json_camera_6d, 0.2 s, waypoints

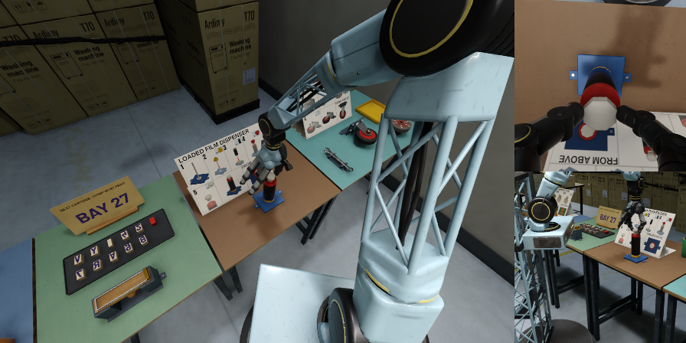R 57 14 886, 0 62 79, -83 44 -34, 36, tips 0 -31 176, 30 117 164, 0 28 178, -30 119 161. Camera 1709, 0 -62 -79
{"arm": {"position": [0.057, 0.014, 0.886], "rotation": [0.560, 0.651, -0.512, -0.829, 0.442, -0.344], "gripper": 0.036, "thumb": [0.000, -0.031, 0.176], "index": [0.030, 0.117, 0.164], "middle": [0.000, 0.028, 0.178], "ring": [-0.030, 0.119, 0.161]}}

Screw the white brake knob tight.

{"arm": {"position": [0.057, 0.014, 0.886], "rotation": [0.400, 0.722, -0.565, -0.916, 0.313, -0.249], "gripper": 0.021, "thumb": [0.000, -0.010, 0.168], "index": [0.030, 0.110, 0.168], "middle": [0.000, -0.003, 0.165], "ring": [-0.030, 0.111, 0.167]}}
